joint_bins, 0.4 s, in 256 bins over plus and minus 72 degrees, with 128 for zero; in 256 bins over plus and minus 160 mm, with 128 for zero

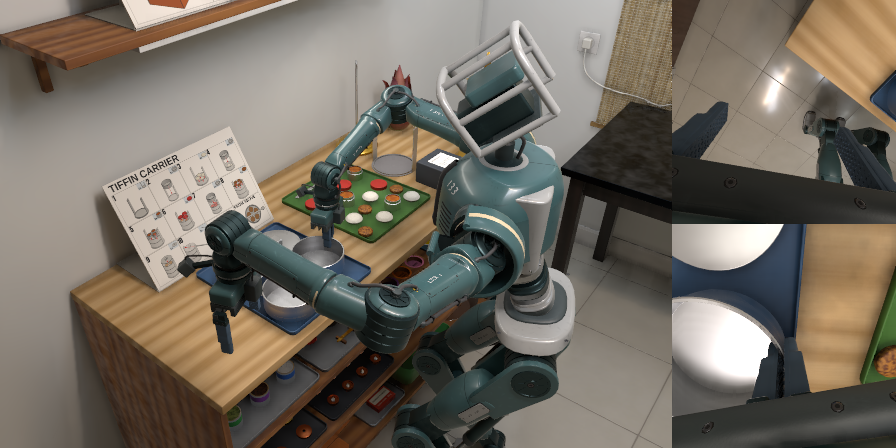R joints 99 26 -112 97 -84 71 75, 458 -91 43, 0 0 -100, -11 -99 0, 4. L joints 130 69 -118 87 -77 101 16, 443 451 241, 1 1 -100, 0 -100 -1, 110. Torso joints 327. Base. Camera -2 1194 1050, 26 -78 -57, -95 -30 -3

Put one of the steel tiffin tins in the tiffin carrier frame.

137 148 130 140 131 135 121 1 128 128 128 128 128 128 128 255 128 128 128 128
